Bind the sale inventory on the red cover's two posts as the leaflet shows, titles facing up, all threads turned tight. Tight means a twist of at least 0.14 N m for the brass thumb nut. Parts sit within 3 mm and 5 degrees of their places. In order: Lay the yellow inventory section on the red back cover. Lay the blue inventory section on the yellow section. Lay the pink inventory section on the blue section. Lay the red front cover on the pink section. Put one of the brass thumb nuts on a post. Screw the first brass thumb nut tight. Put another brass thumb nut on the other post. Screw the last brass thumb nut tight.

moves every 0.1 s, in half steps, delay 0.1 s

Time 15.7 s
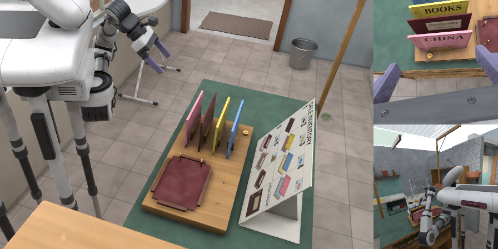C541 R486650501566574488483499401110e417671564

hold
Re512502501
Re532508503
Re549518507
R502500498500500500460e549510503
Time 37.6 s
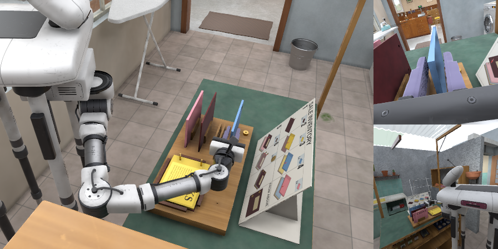C541 R551692466532497595595499468024e444695387

hold
R502500500498500500476
hold
R500500500
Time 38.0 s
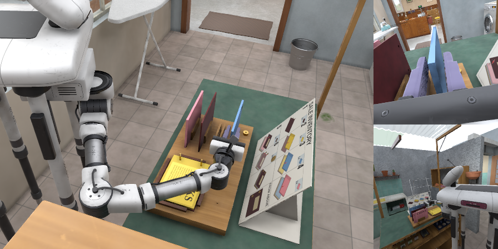C541 R551692467532498595595499468024e445695387

hold
hold
hold
hold
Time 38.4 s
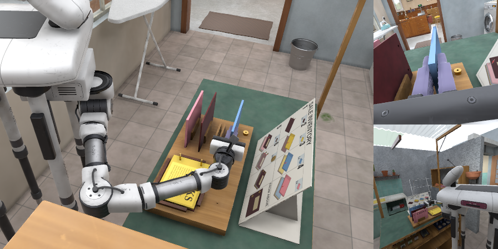C541 R551692467532498595595499468008e445694387

hold
R499490494
R497478488
R494458479
R489446469502502500500
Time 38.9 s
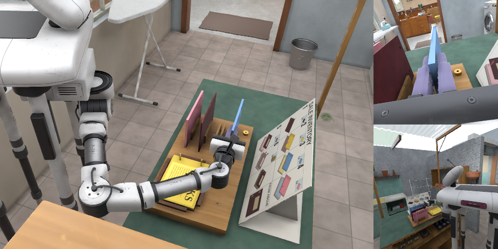C541 R551690465532499595595500468008e444693387

R483446451
R479456434
R473470410e463488494
R467484393e457492494
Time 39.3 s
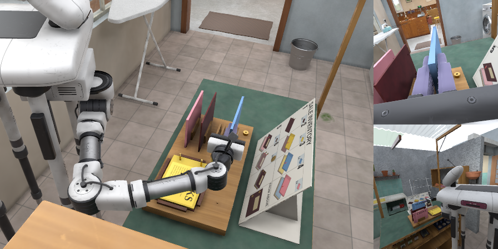C541 R547680454533498595595500467008e439688386

R462492383e459498496
R460496382e466500498
R462498385502500502500e472498499
R463500395503500508500e478490498
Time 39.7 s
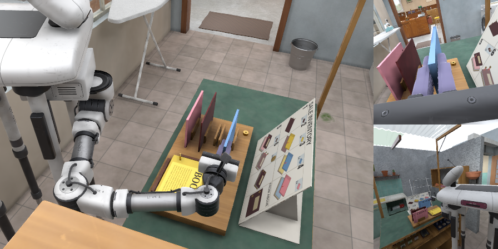C541 R538678430533498594595500467008e430687385

R465504417506500521500
R466508441512500537500
R468510465515502551500
R470518479516502559500
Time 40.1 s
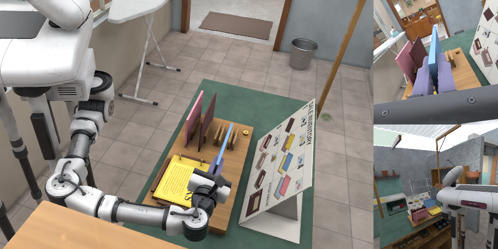C541 R531679414533499594592520468008e425684385

R470524483519502562500
R470532483519502562500e474462503
R470538485519502562500e480462502
R471542487517502563500e482464504
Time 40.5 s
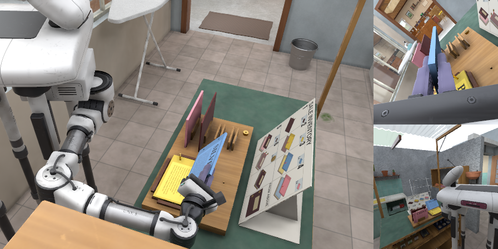C541 R525685410534502594573562472008e420678385

R471546491517502563500e486474503
R473552495517502563500e490480503
R476552498518502560500e494480503
R476556502518502560500e500480502
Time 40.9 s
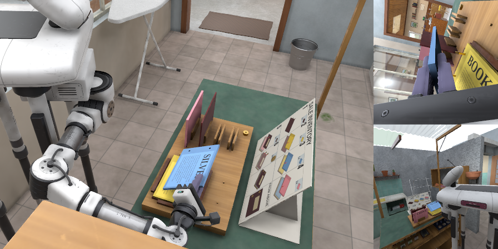C541 R519695409534505594538591481008e416672386

R478554504516502555500e502484502
R482548504513502545500e502488502
R488534503507502529500
R494518503504500516500
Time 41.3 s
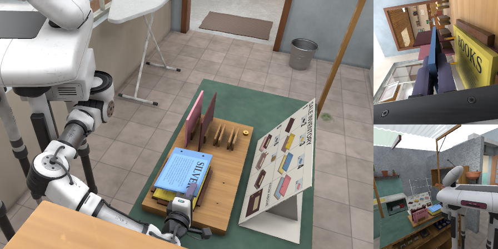C541 R515706410534507594503600491008e417668386

hold
R500502500502500502500
R500500500
hold
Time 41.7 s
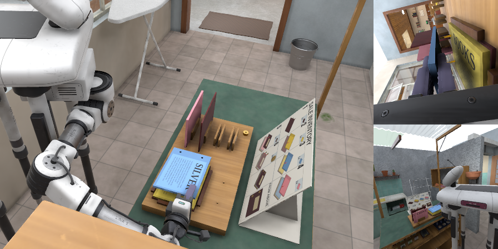C541 R514708410533508594498600492008e417668386

hold
R500500502
R500504502502500502500
R500508502504500502500
R500512502
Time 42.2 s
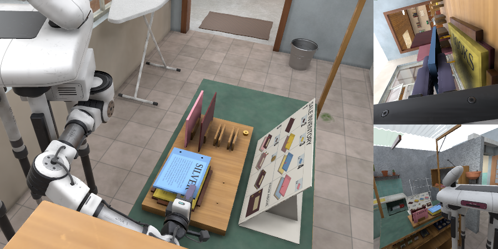C541 R514708410534508594498600493008e417668386

R498514502
R498514500502500500500
R500512500
R500508500
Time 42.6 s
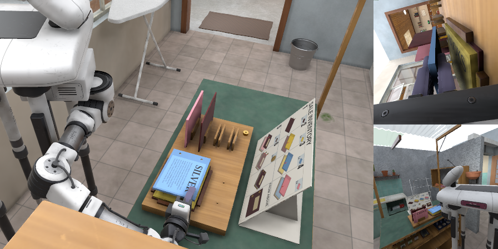C541 R514711410534506594498600494008e417670386

R500504500
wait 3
R500500500
R500502500498500500500
R500506500496500502500
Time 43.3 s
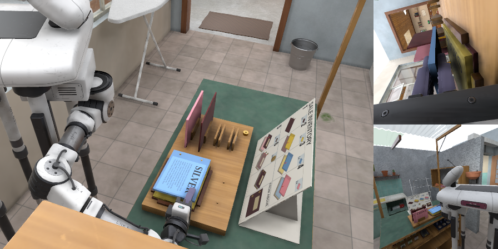C541 R514712410534506594498600494008e417671386

R500508500494500503512
R500508500494500503500
R500506500494500501500
hold
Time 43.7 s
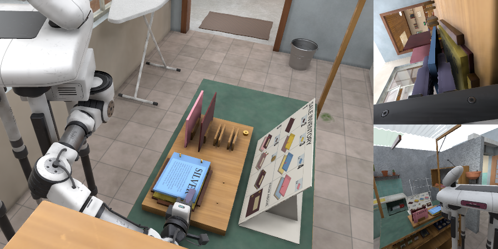C541 R514714410534511594497599490008e417670386

hold
R500500498
R498500496
R494500484
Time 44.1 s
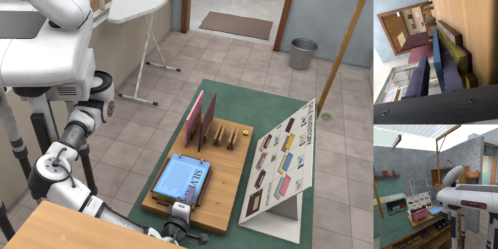C541 R514714410534512593497599488020e417670386

R491500469
R486500457
R485498453e506500499
R488498459
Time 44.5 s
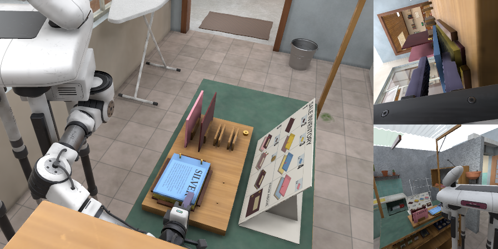C541 R512714405534512593496599489020e417671386

R491498471
R494500484
hold
R500500500
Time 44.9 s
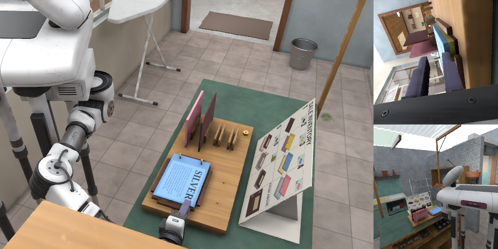C541 R510714398534512593496599489020e418671386

hold
hold
Re486526499
Re478552498
Re476566498
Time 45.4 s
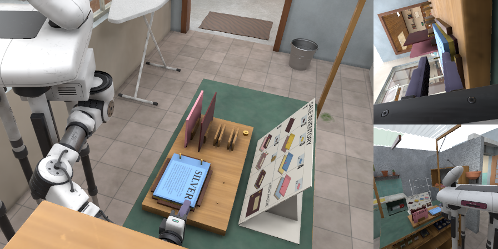C541 R510714398534512593496599489020e417673385

R500500500
hold
hold
Re483612514
